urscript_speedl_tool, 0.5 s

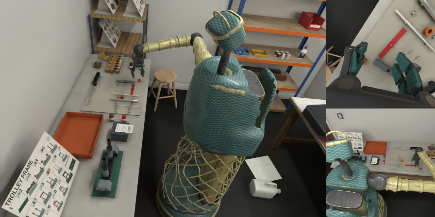R -112 1069 1648, -1 100 -1, -93 -1 -37, 69. Base. Camera 1223, 7 65 75, 99 -10 0

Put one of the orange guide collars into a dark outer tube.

speedl(in_tool([-0.171, -0.090, 0.076, -0.01, 0.00, -0.08]), a=5)
rq_move(98)
set_base([0.000, 0.000, 0.000])
